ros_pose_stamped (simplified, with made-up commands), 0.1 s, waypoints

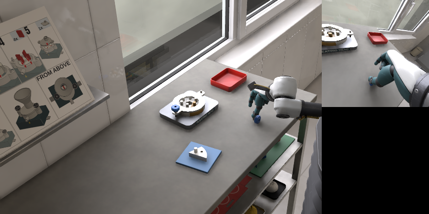R 342 -397 45, 32 -2 -95, 29 -95 12, 28, tips 15 17 124, 15 76 125, 7 44 74, -10 40 66, -21 39 60. Base. Camera 272 897 972, 26 -78 -57, -96 -26 -8
pose: {position: {x: 0.3419, y: -0.3970, z: 0.0452}, orientation: {x: 0.975, y: 0.157, z: 0.156, w: 0.036}}
gripper: {position: 0.0279}
thumb: {thumb_x: 0.0147, thumb_y: 0.0171, thumb_z: 0.1244}
index: {index_x: 0.0149, index_y: 0.0760, index_z: 0.1253}
middle: {middle_x: 0.0066, middle_y: 0.0440, middle_z: 0.0741}
ring: {ring_x: -0.0100, ring_y: 0.0400, ring_z: 0.0663}
little: {little_x: -0.0212, little_y: 0.0390, little_z: 0.0599}
base: {forward: 0.0000, left: 0.0000, turn_left: 0.000}

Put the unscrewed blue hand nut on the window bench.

pose: {position: {x: 0.3365, y: -0.3922, z: 0.0452}, orientation: {x: 0.977, y: 0.077, z: 0.193, w: 0.044}}
gripper: {position: 0.0276}
thumb: {thumb_x: 0.0149, thumb_y: 0.0171, thumb_z: 0.1244}
index: {index_x: 0.0149, index_y: 0.0761, index_z: 0.1253}
middle: {middle_x: 0.0066, middle_y: 0.0439, middle_z: 0.0742}
ring: {ring_x: -0.0101, ring_y: 0.0400, ring_z: 0.0664}
little: {little_x: -0.0209, little_y: 0.0391, little_z: 0.0600}
base: {forward: -0.0001, left: 0.0002, turn_left: -0.001}
